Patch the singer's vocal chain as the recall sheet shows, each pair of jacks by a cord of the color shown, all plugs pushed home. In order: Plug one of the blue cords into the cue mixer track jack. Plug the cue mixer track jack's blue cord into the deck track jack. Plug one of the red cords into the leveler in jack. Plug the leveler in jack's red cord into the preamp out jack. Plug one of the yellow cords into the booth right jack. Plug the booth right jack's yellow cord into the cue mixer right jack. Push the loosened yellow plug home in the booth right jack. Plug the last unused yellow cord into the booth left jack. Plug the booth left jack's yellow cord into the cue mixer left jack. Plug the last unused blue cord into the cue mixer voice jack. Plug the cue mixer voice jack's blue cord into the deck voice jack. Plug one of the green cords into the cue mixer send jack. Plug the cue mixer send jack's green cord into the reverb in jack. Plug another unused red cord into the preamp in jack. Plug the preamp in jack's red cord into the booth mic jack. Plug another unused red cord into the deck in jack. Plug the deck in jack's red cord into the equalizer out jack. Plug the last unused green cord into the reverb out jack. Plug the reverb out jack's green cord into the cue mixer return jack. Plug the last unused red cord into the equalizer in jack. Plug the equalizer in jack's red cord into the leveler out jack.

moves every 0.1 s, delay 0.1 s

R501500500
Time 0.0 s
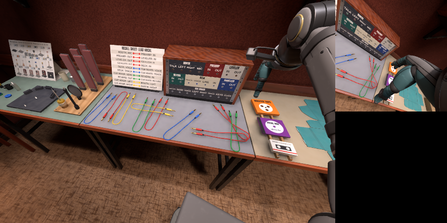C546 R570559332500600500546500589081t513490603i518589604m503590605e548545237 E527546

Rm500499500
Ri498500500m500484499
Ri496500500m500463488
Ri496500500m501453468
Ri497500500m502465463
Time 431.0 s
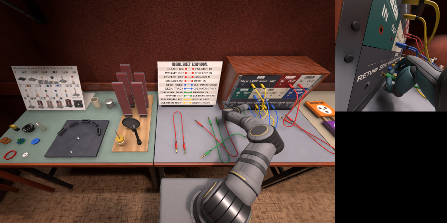C549 R624663398537571560588452502004t514527590i516547591m505538553e582601302 E500549

Rt500498500i499503500
Rt500497500i500503500
Rt500494500i499507500m500499504
Rt500496500m500500505
Rt501499500m500500505
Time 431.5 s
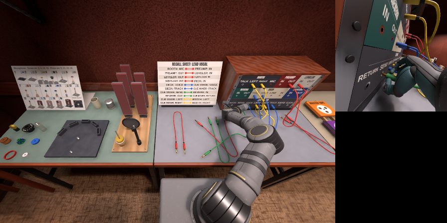C549 R624663398537571560588452502010t514523590i515552591m505538554e582601301 E500549

Rm500500505
Rt500501501m500500502
Rm500500503
Rm500500503
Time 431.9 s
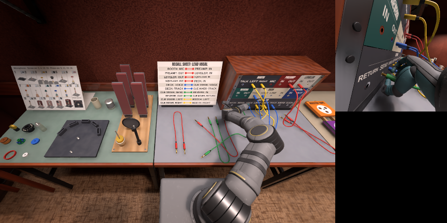C549 R624663398537571560588452502013t514522590i515556591m505537559e582601301 E500549

Rm500500504
R500500497m500500504
R500501492m500500504e506499495
R501501486
R501502480m500499502
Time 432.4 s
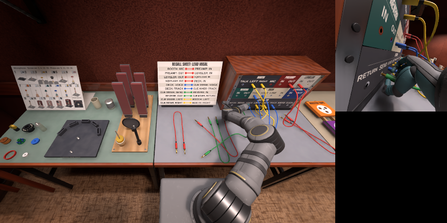C549 R624663397537571560588452502013t514522591i515556591m505537563e583600301 E500549

R500502479m500499500
R500501482
R500501488m500500498
R501500493m500500498
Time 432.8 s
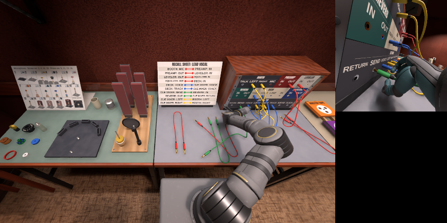C549 R624663391537571560588452503012t514522591i515556591m505536565e586597297 E500549

R500500497m500500498
Rm500500498
hold
hold
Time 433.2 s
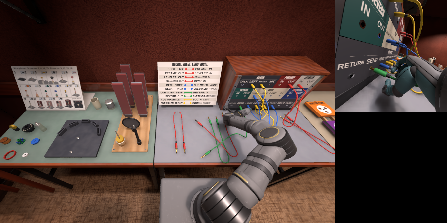C549 R624664389537571560588452503012t514522591i515556591m505536563e586597296 E500549

Rm500500499
Rt501505500i500495501m499500500
Rm500500501
Ri500495500
Rt500503500i501494500
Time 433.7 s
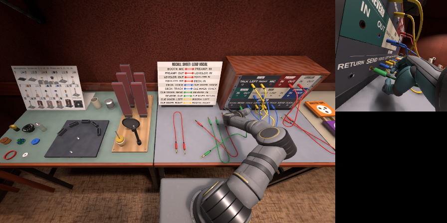C549 R624664389537571560588452503008t515525591i515553592m505537562e586597296 E500549

Ri501494500
Rt500500499i501494500
Rt500497499i501494499
Ri501495499
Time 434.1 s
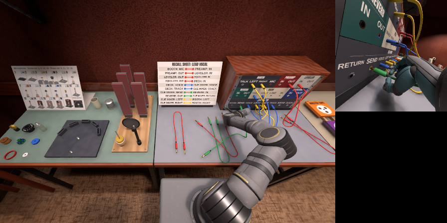C549 R624664389537571560588452503002t515527591i516546592m505537563e586597296 E500549

Rt500500499i500499499
Rt501507498i501495496m500500498
Rt501513495i502490493m500500497
Rt502516493i503486490
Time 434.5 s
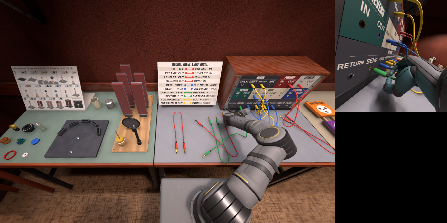C549 R624664389537571560588452502001t515526590i516543591m505537562e586597296 E500549

Rt502515493m500500497
Rt502515493i503486490
Rt502514494i503487491m500500497
Rt501509496i502491494
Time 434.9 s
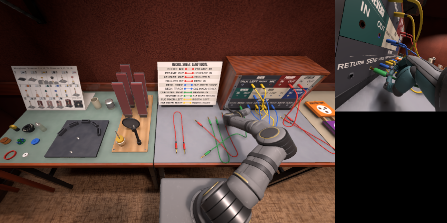C549 R624664389537571560588452502000t515529590i516543591m505537559e586597296 E500549

Rt501507497i502492495m500500497
hold
Rm500500497
hold
R500500502
R500500505t501508497m500500498
